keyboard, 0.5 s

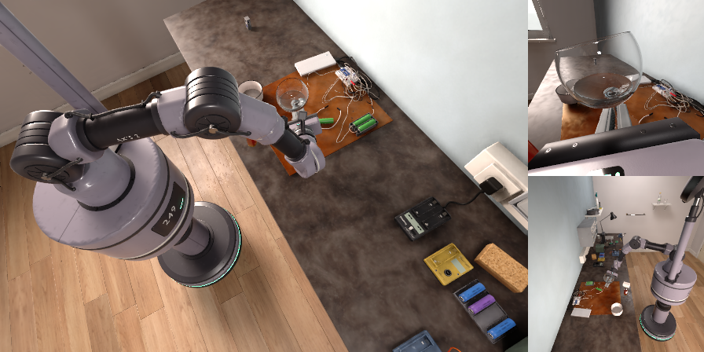R 22 733 588, -5 34 94, 97 -22 13, 7. Camera 1586, -11 90 42, 99 12 0

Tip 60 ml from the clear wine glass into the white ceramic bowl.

> a34 f6 w81 i2 q14 l15 x7
